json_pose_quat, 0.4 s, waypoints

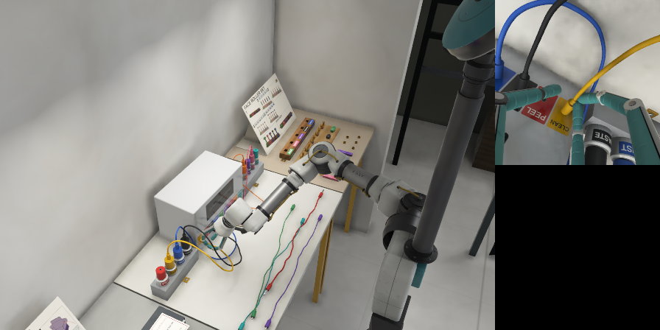R 743 -82 920, 50 0 -86, 1 100 0, 18, tips 0 -33 200, 6 4 200, -5 4 200. Base. Camera -9 978 2341, 37 -69 -62, -88 -47 0
{"arm": {"position": [0.743, -0.082, 0.920], "rotation": [0.261, 0.005, 0.965, 0.001], "gripper": 0.018, "thumb": [0.000, -0.033, 0.200], "index": [0.006, 0.004, 0.200], "middle": [-0.005, 0.004, 0.200]}, "base": [0.000, 0.000, 0.000]}

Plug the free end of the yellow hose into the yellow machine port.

{"arm": {"position": [0.734, -0.086, 0.936], "rotation": [0.260, 0.007, 0.965, -0.002], "gripper": 0.023, "index": [0.005, 0.003, 0.199], "middle": [-0.013, -0.004, 0.197]}}
